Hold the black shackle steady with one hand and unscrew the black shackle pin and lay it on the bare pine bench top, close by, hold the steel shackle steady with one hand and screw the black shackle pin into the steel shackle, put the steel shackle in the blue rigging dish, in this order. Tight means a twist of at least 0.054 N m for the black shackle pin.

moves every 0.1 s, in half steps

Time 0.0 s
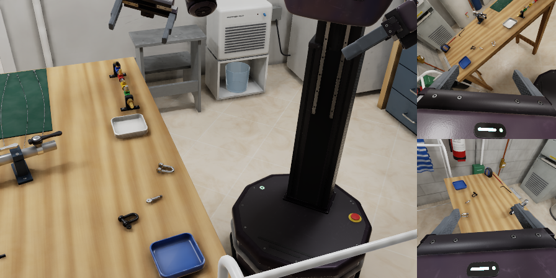C535 R460600489482545413403478509110e492616602 L562588440421561501532540586110e680577464

R501498502 L501498502
R501504502 L501504502
R501516502e499516498 L501516502e499518498
R502532504e499534498 L504532503e499534498
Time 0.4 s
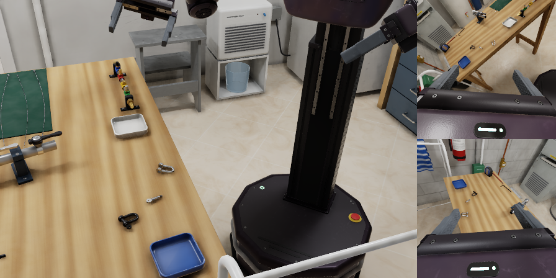C535 R460601489482545413403477509110e493617602 L562590440421561501532540586110e680578464

R503544501e502544499 L504544503e500544500
R503548501e507544501 L501548502e501544502
R501544502e503540501 L501544502e500540500
R501538502e498538501 L501538502e499540498
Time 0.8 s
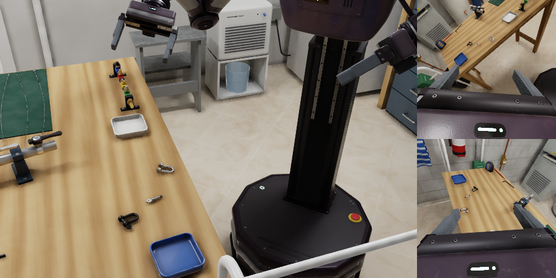C535 R460613489482545413403478509110e494627602 L562601440421561501532540586110e681587464

R501536502e497538499 L501536502e496540497
R501534502e496538497 L501534502e496540497
R501534502e495536498 L501534502e497540499
R501528502e490534499 L501530502e495538496
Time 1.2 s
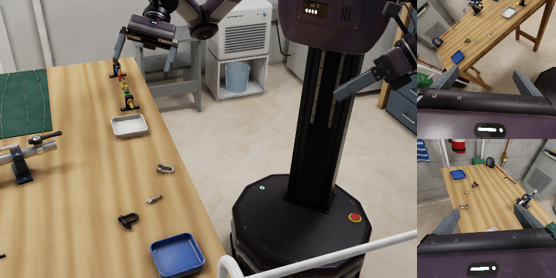C535 R460621489482545413403478509110e494636602 L562610440421561501532540586110e681596464

R502514504e486522496 L502516504e494528494
hold
hold
hold
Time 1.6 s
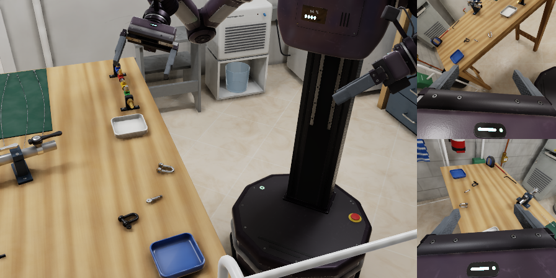C535 R460622489482545413403478509110e492639602 L562611440421561501532540586110e680599463

hold
R502502495500502496500 L500500500501500502460
R503504485499506489500 L497500499503498501460
R504506470498512479500 L496502500505498502460
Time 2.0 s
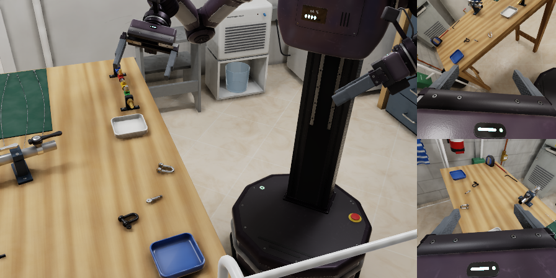C535 R460623487482546413402484512110e491638601 L561611440420560501531539587110e680600463

R504510457496518468500 L493502499506498503500
R505514443496524459500 L490504499509496504500
R507516433497528452500 L486506499512496505460
R507518428497530447500 L481506499514496506460
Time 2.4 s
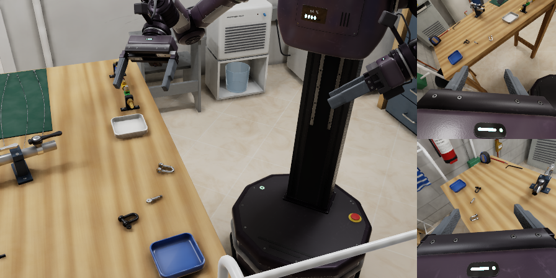C535 R461626473482550416406517530110e482636593 L558612440418557504527533590066e679601463

R509518427496532446500e467498427 L479506500517494507460
R509516427494534446500e481508417 L477508499520492507460
R510516429494536446500e491512412 L474510498523494508500
R507516433496538446500e502514410 L470510496525494509500
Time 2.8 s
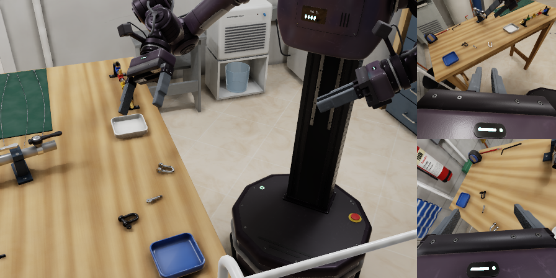C535 R462631457481555419432553551110e477637576 L552614439415551509521519596018e675606461

R509516436495538444500 L469510496527492508500
R508514443495542444500 L469510496527492508500
R507512449496544441500 L469510496527494508500
R508510455496546441500 L469510496527494508500
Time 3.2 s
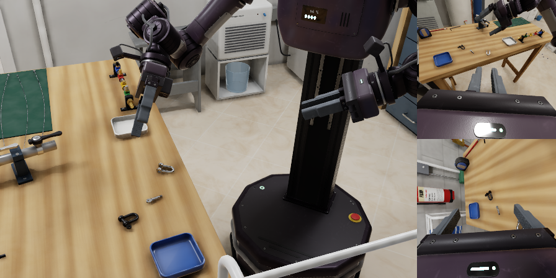C535 R464634444482561423481575564110e481639557 L545617437411543515516499599018e670611460

R506510460494548442500e534510427 L469512496527494508500
R504508466494550442500 L469510496529496507500
R505508472495552439500 L469508496529496507500
R504506478495554439500 L469510496529496507500
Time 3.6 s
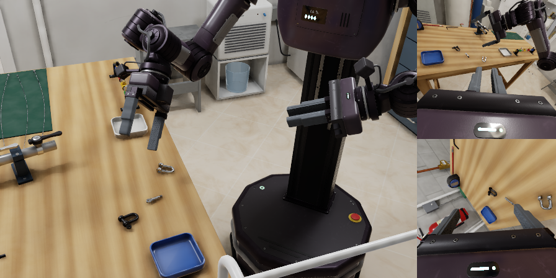C535 R465637436482567428540572557110e488641543 L538619436408535520513478597018e664617459

R502504483494556442500e541500442 L469510496528498505500
R503504485495558444500e546498441 L469510496528498505500
R503504485495560444500e551496443 L469510496528498505500
R503502485495560444500e571498442 L469510496530498504500
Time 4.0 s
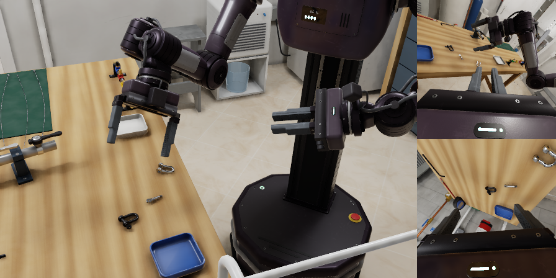C535 R465638432482572433586545525110e499641530 L530622434407525526513457590018e656622459

R504502486496560446500e574500451 L470510496530500504500
R505504488496562446500 L470510496530500504500
R501502490495564448500 L469510496529500503500
R499502489494564451500 L467508497529502503500
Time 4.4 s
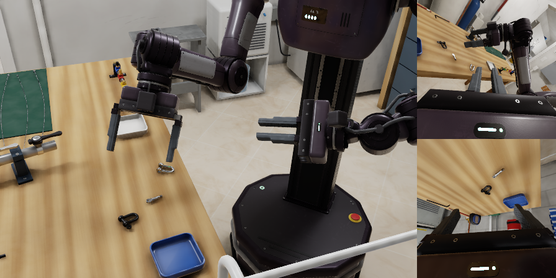C535 R466639429483578439598505478110e512640522 L523625433406516531515438577018e648625458

R501504488494564451500 L467508497529502503500
R502504487495566453500 L469510496529502503500
R503502485496566454500 L470510496529502503500
R501504486496568454500 L470510496529504503500
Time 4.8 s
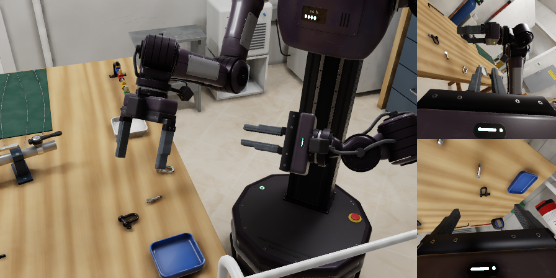C535 R466640425483582445575475439110e513639521 L517627431407508535518425563018e639627458

R501504488494568455500 L469510496528504501500
R501504488495570457500 L469510496528504501500
R502502487496570459500 L471508497528506501500
R504504486495570462500 L473508496528506501500
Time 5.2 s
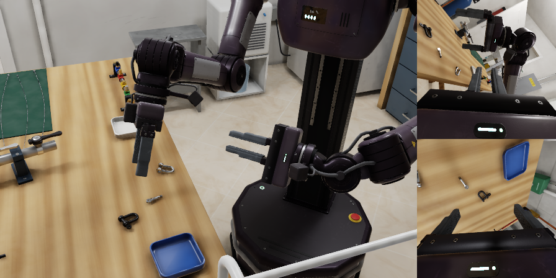C535 R466642422484586453514455412110e511637519 L509629430409497540521412542018e629626457

R503504485495572462500 L473508496525506500500
R501502486495572462500 L476508497522506499500
R502504487496572463500 L478504498519504501500
R503508489496572468500 L482504501516504500500
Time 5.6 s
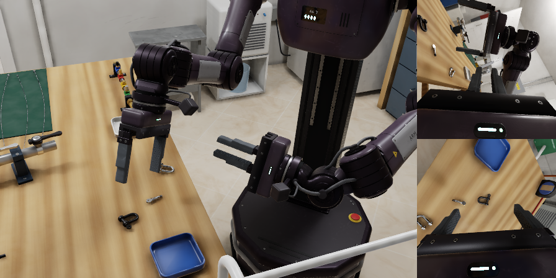C535 R467643418485590458460456420110e509633516 L504631429410490543523407527018e619622456

R503514489496568471500 L487504500513504500500
R502534492498548479500 L491502500511504499500
R503552496499526489500 L494502501509504500500
R501546502500510496500 L495500503
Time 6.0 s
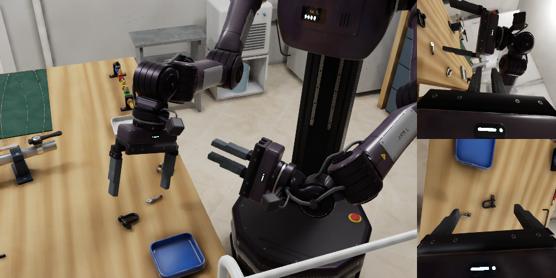C535 R467652416485592463426465443110e509632514 L501633428412486545524404517018e612618455

R501530502500502500500 L497498504502500499500
R503512501 L500496504502500499500
hold
R501498502
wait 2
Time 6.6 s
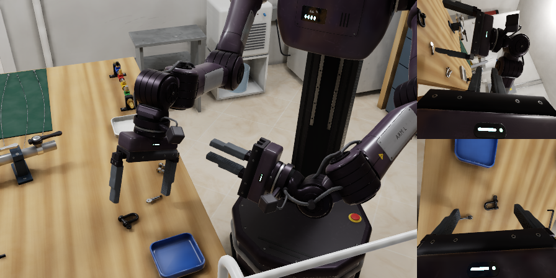C535 R467655416484592463426465443110e510633515 L501633428412486545523404516018e611617455

hold
R502496504 L504496507
R503496505 L505496509
hold
hold
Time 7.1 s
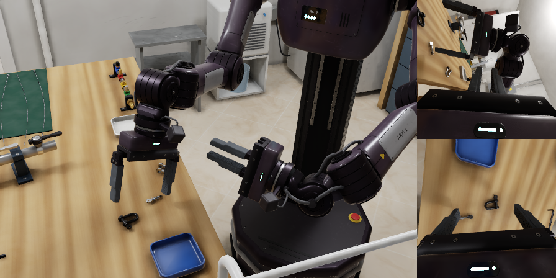C535 R467655416484592463426465443110e510634515 L501632428412486545523404516018e612618455

hold
R498502501506500494500
R498510501513500491500
R499520503525498482500
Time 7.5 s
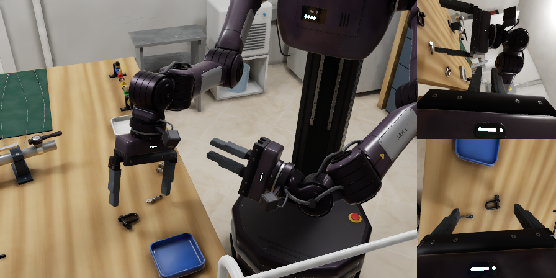C535 R467657416489595470425473440110e509631513 L501632428412486545523404516018e612618455

R499528503532498476500
R501528502531498477500
R502528504525496482500
R503524505515498490500
